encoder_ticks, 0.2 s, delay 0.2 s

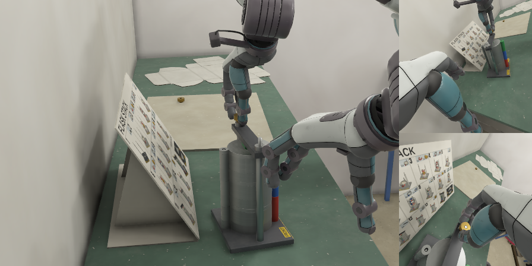R joints 145 4 -112 98 108 -104 164, 617 85 245, 0 0 -100, 17 -99 0, 16, tips 21 40 153, 34 76 154, 9 77 155. L joints 84 99 -54 107 134 -61 -46, 551 502 262, 3 -23 -97, -66 73 -19, 119, tips 22 14 152, 30 -130 154, 6 -130 154. Torso joints 449. Base. Camera 735 1163 620, -3 -93 -36, -100 4 -4
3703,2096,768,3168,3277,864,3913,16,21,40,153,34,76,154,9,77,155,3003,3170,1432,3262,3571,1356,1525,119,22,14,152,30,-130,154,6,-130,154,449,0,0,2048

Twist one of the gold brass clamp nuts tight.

3704,2098,770,3172,3270,866,3902,18,21,39,153,34,77,154,9,78,155,3002,3170,1432,3262,3571,1357,1525,119,22,14,152,30,-130,154,6,-130,154,449,0,0,2048
